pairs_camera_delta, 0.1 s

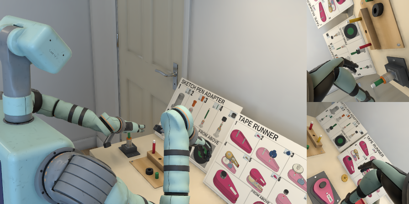R 128 188 1182, 0 92 38, 75 -25 61, 81, tips 13 -10 103, 18 89 104, 3 90 105. L -92 116 1603, -6 13 99, -100 3 -7, 79, tips 12 9 104, 19 -87 105, 4 -79 106. Camera 851, 0 -92 -38

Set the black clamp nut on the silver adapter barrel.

R: position x=+0 y=+0 z=+0 thumb thumb_x=+0 thumb_y=+0 thumb_z=+0 | L: position x=+0 y=+0 z=+0 grip=+1 thumb thumb_x=+0 thumb_y=+1 thumb_z=+0 index index_x=+0 index_y=-2 index_z=-1 middle middle_x=+1 middle_y=-10 middle_z=+0
